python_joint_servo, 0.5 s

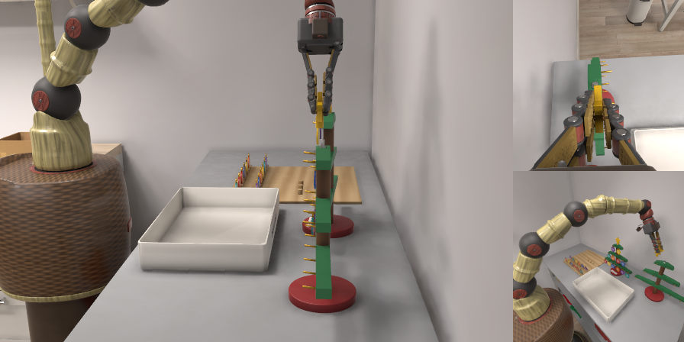R joints 27 34 19 44 -30 75 79, 676 -476 1234, -9 -49 -87, -98 18 0, 9. Torso joints 273. Base. Camera 472 -1615 1410, 6 96 -26, 100 -7 -3
arm.servo_j([0.472, 0.598, 0.326, 0.775, -0.516, 1.312, 1.384])
arm.gripper.move(0.009)
torso.move(0.273)
base.move(0.000, 0.000, 0.000)

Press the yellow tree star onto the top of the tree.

arm.servo_j([0.553, 0.714, 0.261, 0.668, -0.507, 1.314, 1.285])
arm.gripper.move(0.000)
